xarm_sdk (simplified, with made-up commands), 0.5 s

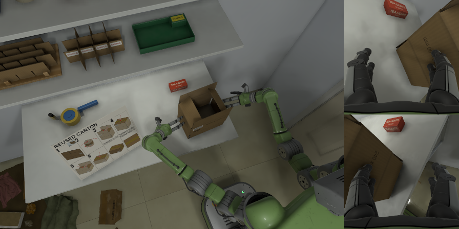R 683 -79 108, 49 60 -63, 41 -80 -44, 126, tips 18 -73 148, 18 74 147, -18 74 147, -18 -73 147. L 666 308 104, 51 -64 -57, -38 -77 52, 126, tips 18 73 147, 18 -74 147, -18 -74 147, -18 73 147. Base. Camera 187 501 1335, 39 -16 -91, -35 -93 1
right.set_servo_cartesian([682.7, -78.8, 107.8, -145.4, -39.8, 3.4])
right.set_gripper_position(850)
right.move_thumb(18.2, -72.6, 147.6)
right.move_index(18.4, 73.8, 146.7)
right.move_middle(-18.4, 73.8, 146.7)
right.move_ring(-18.4, -73.5, 147.0)
left.set_servo_cartesian([666.4, 308.4, 104.3, 137.8, -39.9, 3.5])
left.set_gripper_position(850)
left.move_thumb(18.4, 73.2, 146.9)
left.move_index(18.4, -74.0, 146.6)
left.move_middle(-18.4, -74.1, 146.6)
left.move_ring(-18.4, 72.6, 146.9)
base.move(0.0, 0.0, 0.0)

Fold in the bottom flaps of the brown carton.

right.set_servo_cartesian([689.1, -100.2, 150.7, -151.8, -42.2, 9.0])
right.move_thumb(18.2, -74.4, 146.5)
right.move_index(18.4, 73.6, 146.7)
right.move_middle(-18.4, 73.6, 146.7)
right.move_ring(-18.4, -74.4, 146.8)
left.set_servo_cartesian([665.6, 321.3, 171.7, 135.7, -35.1, 6.8])
left.move_thumb(18.4, 74.9, 146.3)
left.move_index(18.4, -74.1, 146.5)
left.move_middle(-18.4, -73.6, 146.5)
left.move_ring(-18.4, 74.4, 146.2)
